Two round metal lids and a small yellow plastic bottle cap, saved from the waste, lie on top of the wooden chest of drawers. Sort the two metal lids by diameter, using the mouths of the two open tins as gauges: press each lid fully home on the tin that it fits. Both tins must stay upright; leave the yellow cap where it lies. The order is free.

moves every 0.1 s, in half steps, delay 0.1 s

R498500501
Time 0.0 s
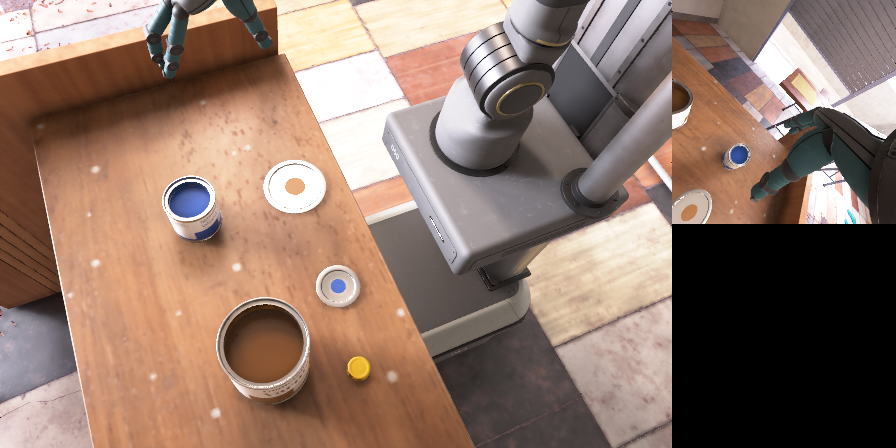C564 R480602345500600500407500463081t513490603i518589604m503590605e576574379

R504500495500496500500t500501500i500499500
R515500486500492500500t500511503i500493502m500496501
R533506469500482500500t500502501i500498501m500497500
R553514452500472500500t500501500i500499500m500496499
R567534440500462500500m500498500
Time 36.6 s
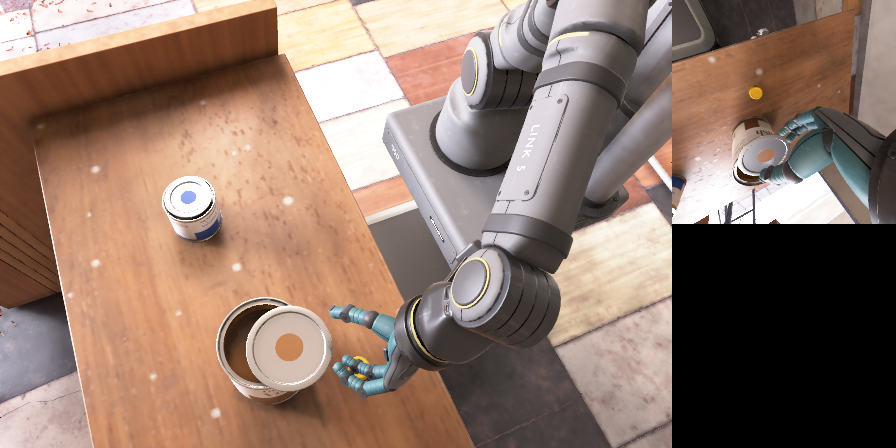C564 R511643285431559542517569430058t512504605i518575606m503575605e568579352

R463484503468530473500
R464488502468528473500t500496500i500504500m500503500
R467496503468528473500t500491500i500509500m500508500
R472504503466528474500t501488498i500510499m500512500
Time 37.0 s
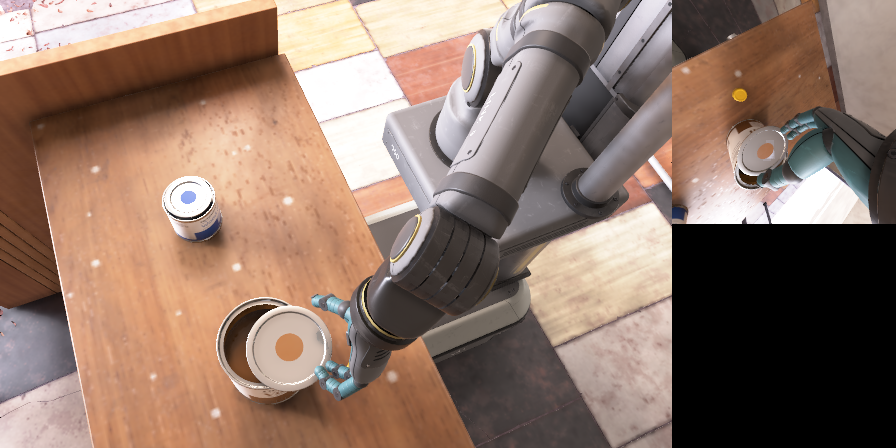C564 R507641285445573540514556418066t512500605i518578606m503578605e565579353

R474508504468530473500i500508499
R477510504466530474500i500505499
R477510504468530473500
R478512506468528473500
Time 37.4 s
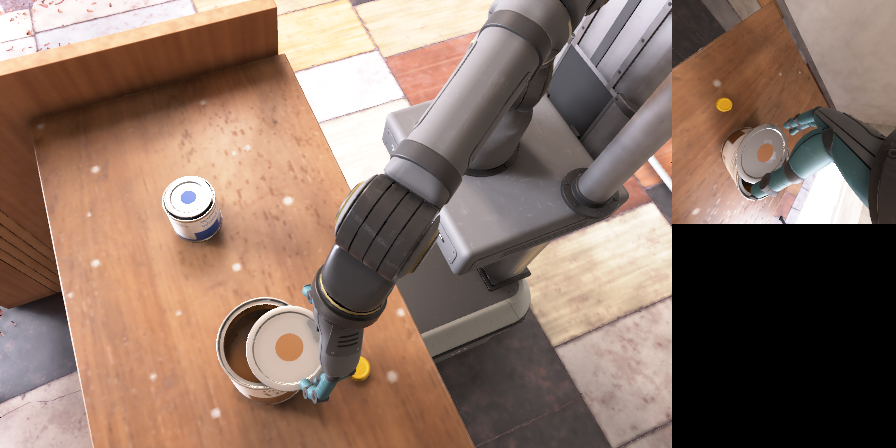C564 R504643285462587533507538408081t513490603i518589604m503589605e563578355

R478514506468528473500
R480514505469528474500
R479514503469530474500
R479512503467530475500
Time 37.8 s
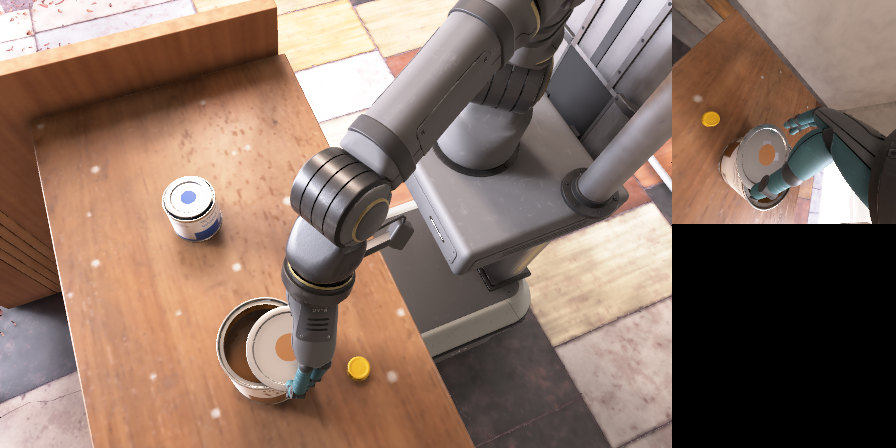C564 R501646285482596520495519402081t513490603i518589604m503589605e560578358

R478514506467528475500
R480512505470526476500
R482510506476522479500
R486508504482516485500
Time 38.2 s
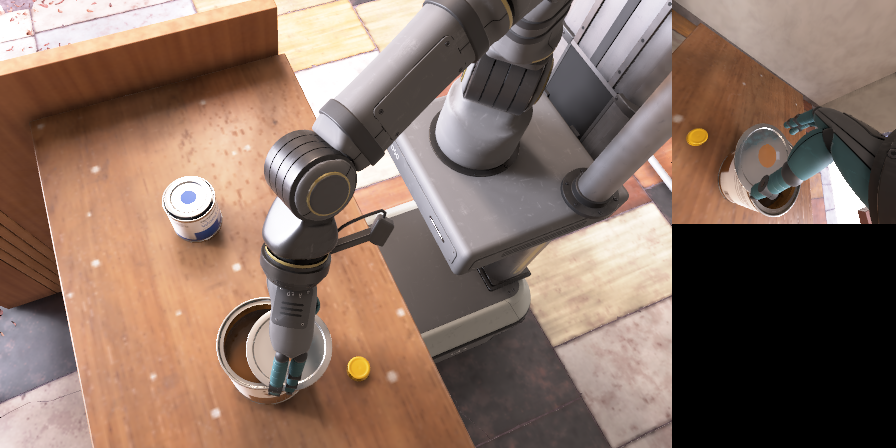C564 R498648285496600505481504402081t513490603i518589604m503589605e558577359

R492504502488510491500
R497502502
hold
hold
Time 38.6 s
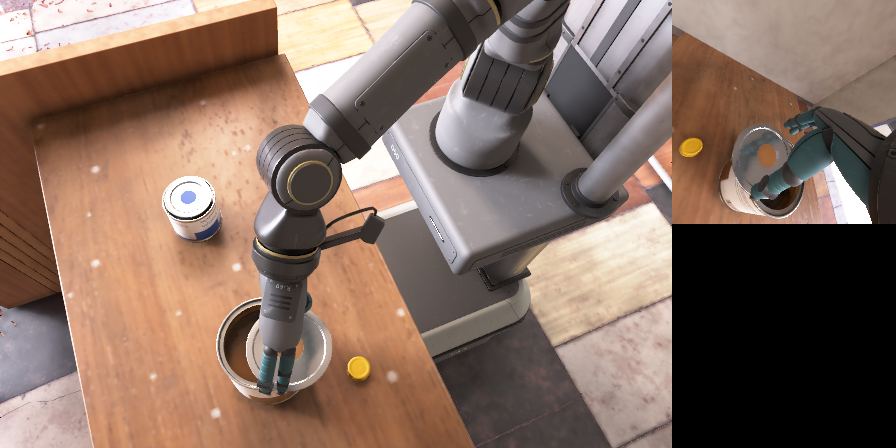C564 R498649285500600499477499403081t513490603i518589604m503589605e558577360

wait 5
Rt500496499i500505498m500503499
Rt500489495i500512493m500509495
Rt498484490i499515490m500513492
Rt497485488i500515489m501517488
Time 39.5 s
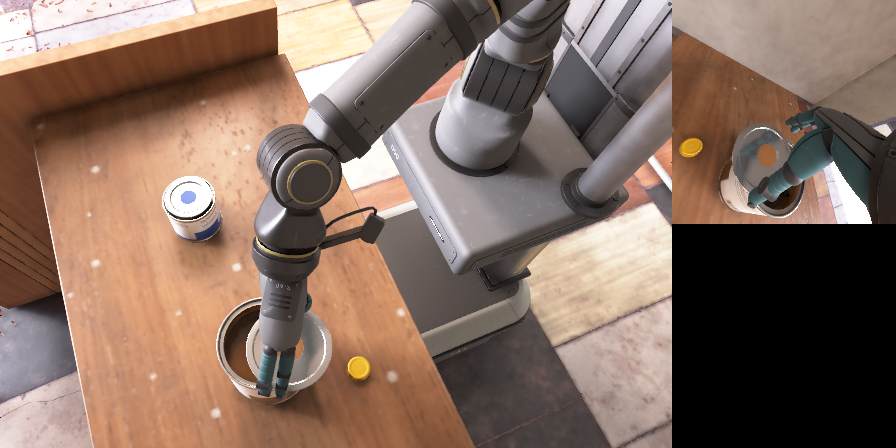C564 R498649285500600499477499403081t513482600i518597601m503595602e558577360

Rt500490491i500512490m501514490
Ri500506494
hold
Rt501499499
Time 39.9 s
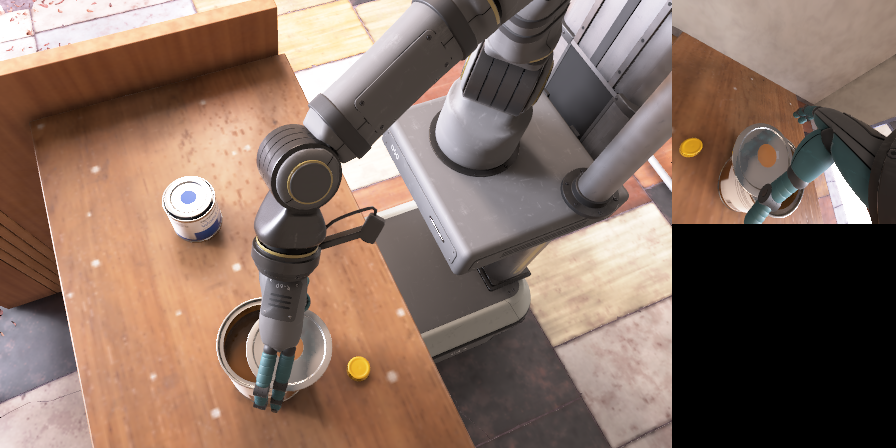C564 R498649285500600499477499403081t512470590i518610590m504610591e558577360

R500502500t500503503i500497503m500496503
R500510500500502500500t500502502i500498502m500498501
R499520498498504501500t500499500i500499501
R499530498t500500499i500498501m500500501
R499536498497504502500t500503501i500496502m500498501
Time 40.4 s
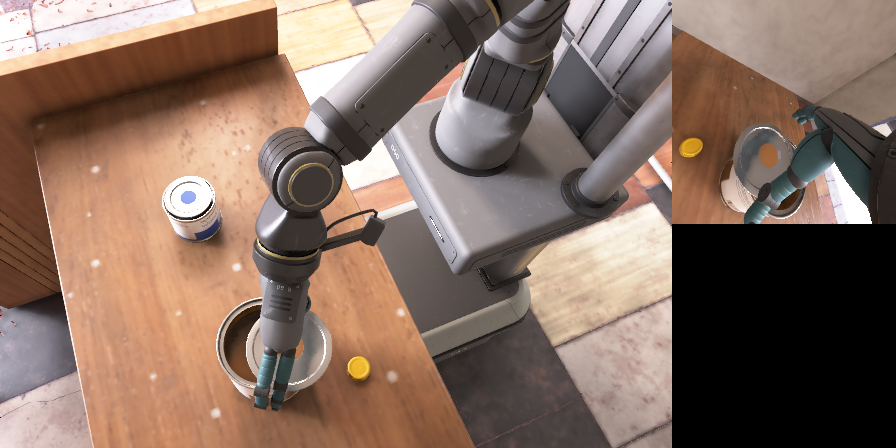C564 R498651285500600499476499403081t513470591i518608592m504609592e557578359

R500532500t500502502i500499501m500498502
R500524500t500501501i500499501m500499500
Rt500498499i500501500m500500501
R498508501t500499499i500501499
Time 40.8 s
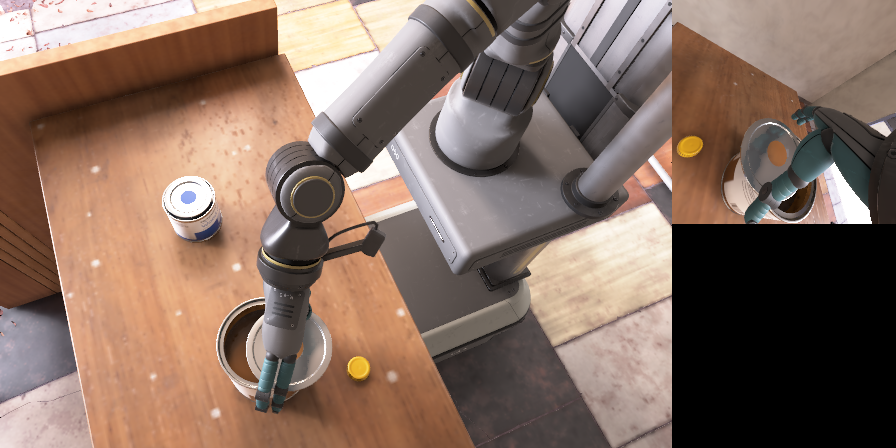C564 R498655285499600498475498403081t513472592i518605593m504607594e557578358

Rt500500501i500501499
Rt500503503i500495504m500496503
Rt500508506i500490508m500490507
Rt500511507i500488508m500487508
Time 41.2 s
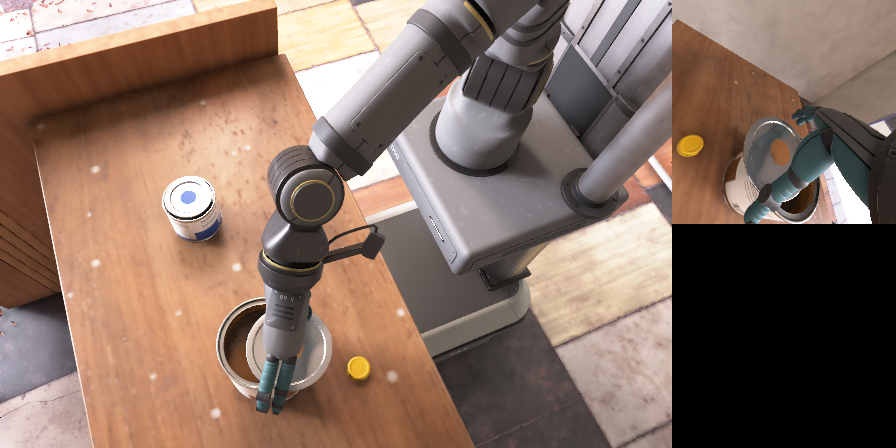C564 R498656285499600498475498403081t513472593i518605594m504606595e557578358

Rt500510506i500493504m500491505
Rt500506503i500494503m500494503
Rt500497499i500496502m500500499
Rt500498498i500493503m500499500
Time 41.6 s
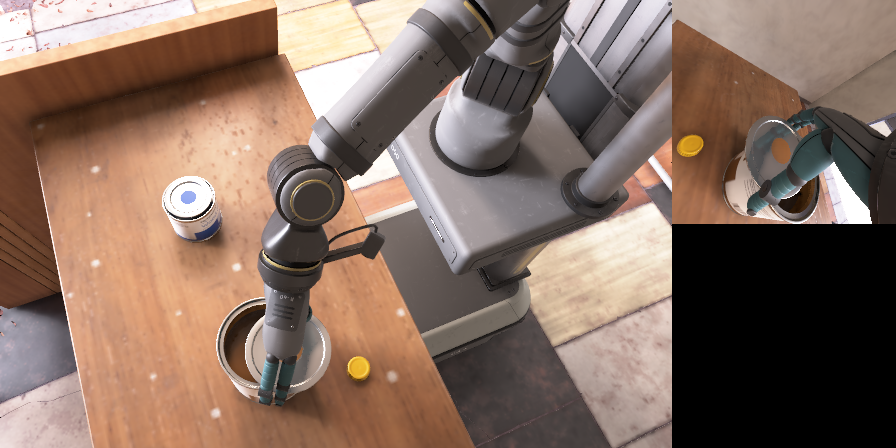C564 R498656285499600498475498403081t512480599i518596601m504596602e557578358

Rt500501499
Rt500505502i500494503m500495502
Rt501507503i500494503
R498498501i500492503
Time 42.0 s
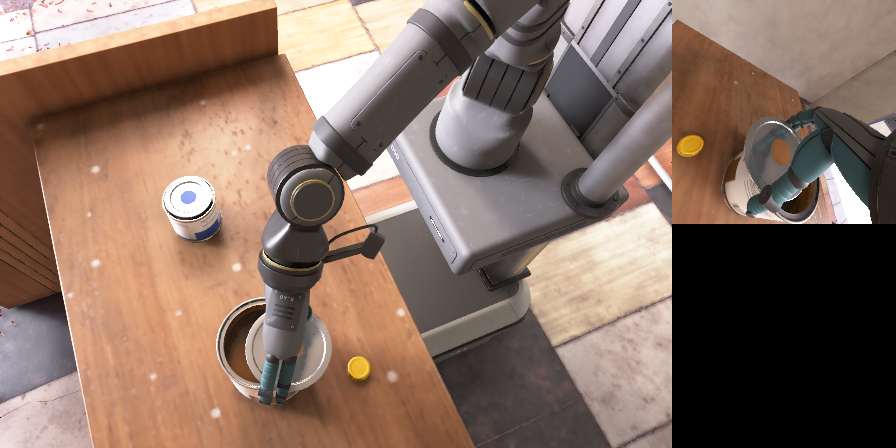C564 R498656285499600498475497403081t513479597i518594602m504594602e557578358

R498496501t500505502
R498494501t499504501
R497492502
R490490503
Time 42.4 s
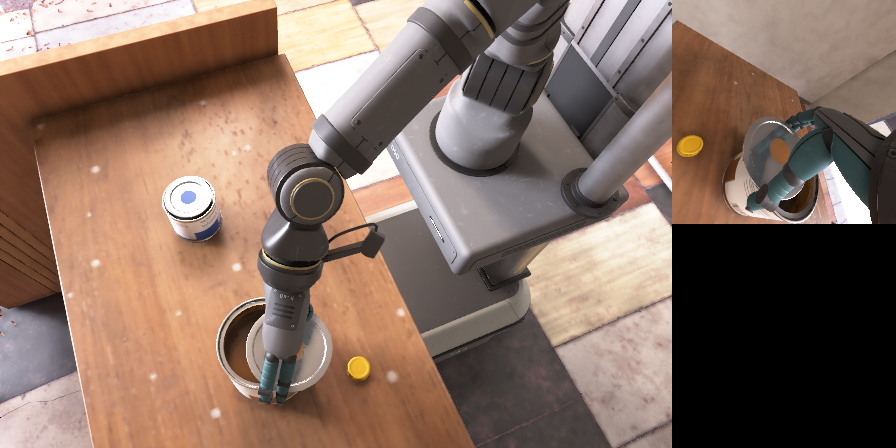C564 R498655285499600498475497403081t514481599i518594602m504594603e557578358

R484488505e502504492
R475488505e497504488
R471490506t498503501i499492503m501495501
R465492507
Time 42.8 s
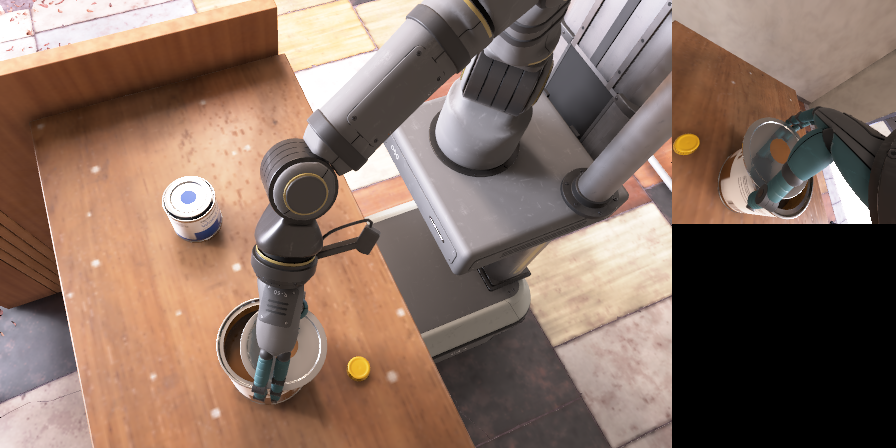C564 R496654285499600498475498403081t514482599i518594602m504594603e557578358

R467496508
R474498506
R484498505
hold
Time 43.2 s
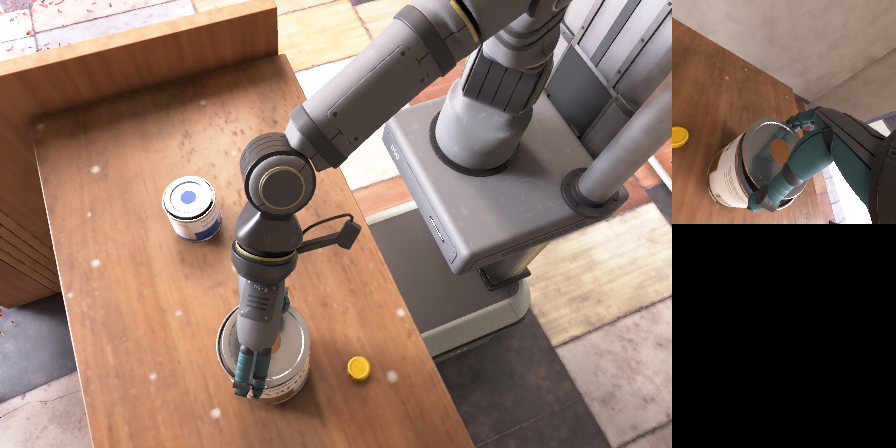C564 R491653286499600498475498403081t513482599i518594602m504594603e555579356

hold
hold
R499500503
R499502503
R498506504
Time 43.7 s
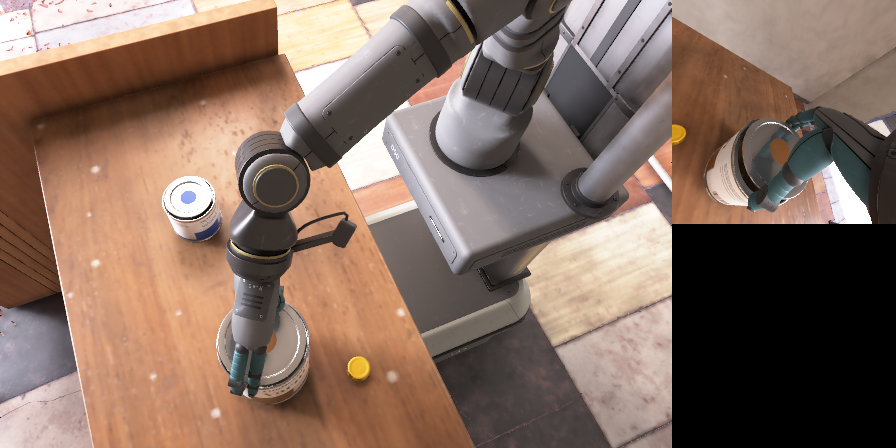C564 R490653287499600498475498403081t513482599i518594602m504594603e554579356

R498508504
R498508504
R499506503t502502501i499495502m500496501
Rt499501501i500498501m500499501
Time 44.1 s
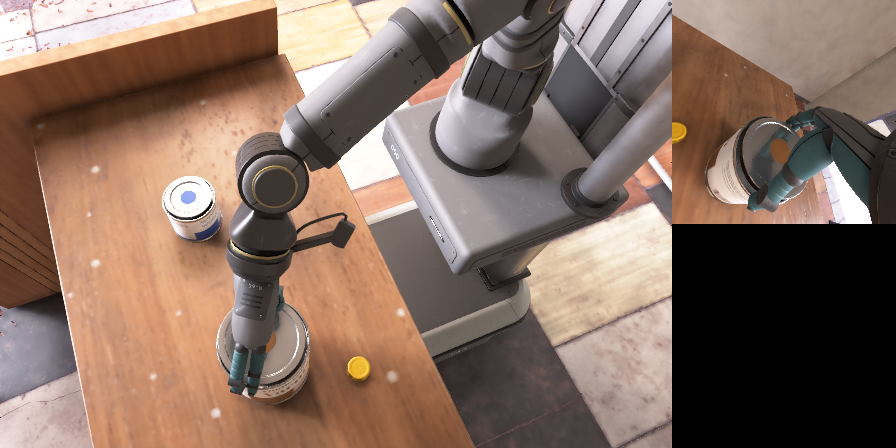C564 R490654287499600498475498403081t513482599i518594602m504594603e554580356

Rt499500500i500501500m500501500
Rt499499499i500501499m500501499
Rt498498499i500501499m500502498
Rt500497498i500502498m500502498
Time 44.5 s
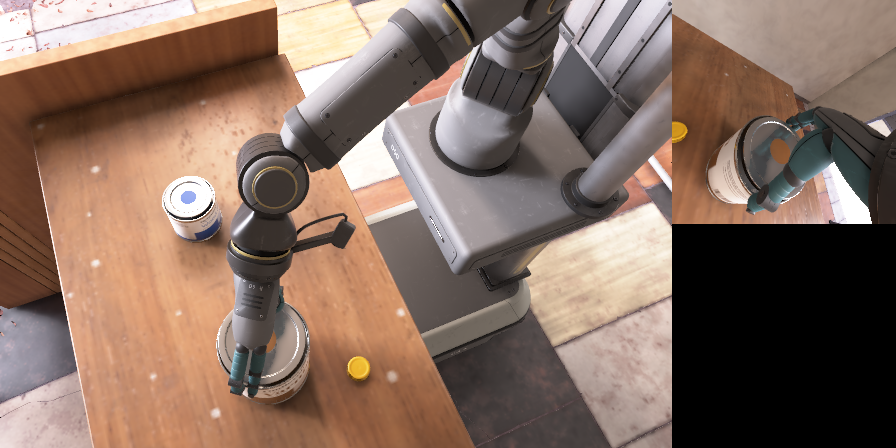C564 R490655287499600498475498403081t513480598i518595601m504596602e554580356

Rt500495496i500510493m500506495
Rt500492494i500514489m500509494
Rt500496496
Rt500499499i500505495
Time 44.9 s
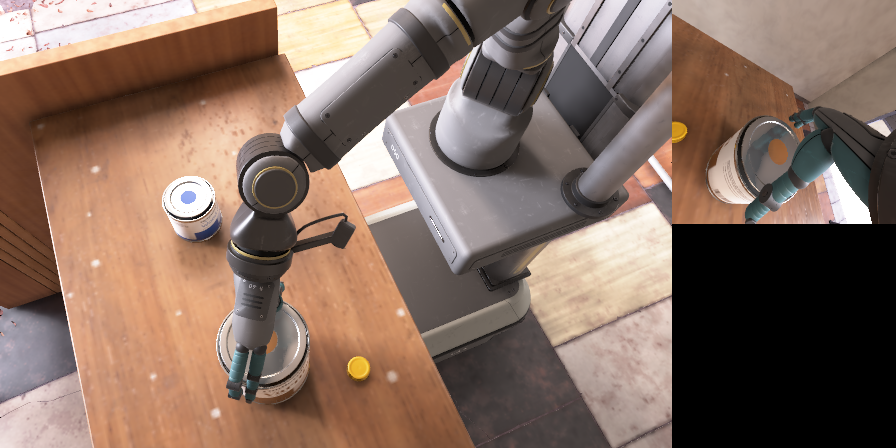C564 R490655287499600498475498403081t512472593i518606594m504604596e554580356

R498498501i500499500
R498494501
R498488501
R498480501
